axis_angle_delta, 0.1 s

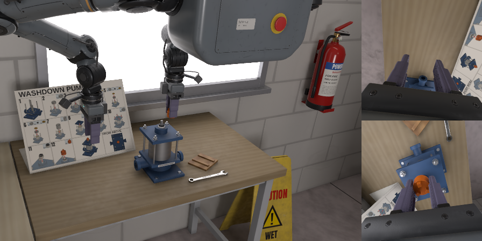R 347 -37 1015, 0 0 -100, -98 17 0, 30. L 313 269 987, 0 0 -100, 100 0 0, 50. Base. Camera -747 577 1570, 78 -47 -42, -48 -87 9

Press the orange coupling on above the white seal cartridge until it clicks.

right position: 0.4 2.9 0.1; rotation: 0.12 0.06 -0.99 0.5; gripper: 0.0
left position: 0.0 0.0 0.0
